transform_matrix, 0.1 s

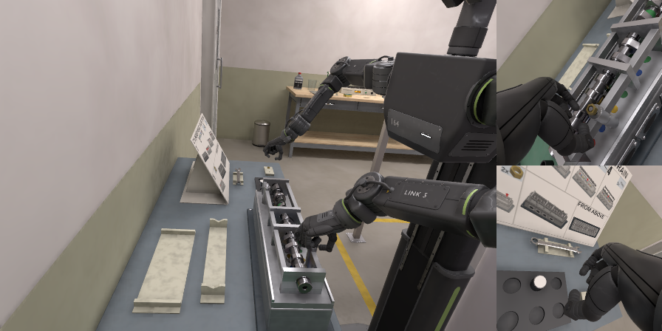R 327 -511 986, 0 0 -100, 70 -71 0, 14, tips 14 21 91, 14 58 92, 5 36 62, -8 34 55, -18 33 50. L 400 130 1024, 0 0 -100, -89 46 0, 12, tips 14 -22 91, 14 -57 91, 5 -36 62, -8 -34 56, -18 -33 50. Base. Camera 679 625 1454, -19 -90 -40, -98 18 8
right matrix: 0.713 0.701 0.003 0.327 0.701 -0.713 0.003 -0.511 0.004 0.000 -1.000 0.986; gripper: 0.014; thumb: 0.014 0.021 0.091; index: 0.014 0.058 0.092; middle: 0.005 0.036 0.062; ring: -0.008 0.034 0.055; little: -0.018 0.033 0.050
left matrix: -0.456 -0.890 -0.003 0.400 -0.890 0.456 0.002 0.130 -0.001 0.003 -1.000 1.024; gripper: 0.012; thumb: 0.014 -0.022 0.091; index: 0.014 -0.057 0.091; middle: 0.005 -0.036 0.062; ring: -0.008 -0.034 0.056; little: -0.018 -0.033 0.050
base: 0.000 0.000 0.000

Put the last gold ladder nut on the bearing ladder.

right matrix: 0.834 0.552 0.002 0.310 0.552 -0.834 0.003 -0.584 0.004 -0.001 -1.000 0.956; gripper: 0.015; thumb: 0.015 0.020 0.091; index: 0.015 0.059 0.092; ring: -0.008 0.033 0.055; little: -0.017 0.033 0.050
left matrix: -0.456 -0.890 -0.003 0.400 -0.890 0.456 0.003 0.130 -0.001 0.004 -1.000 1.024; thumb: 0.014 -0.022 0.090; ring: -0.009 -0.034 0.056; little: -0.017 -0.033 0.050
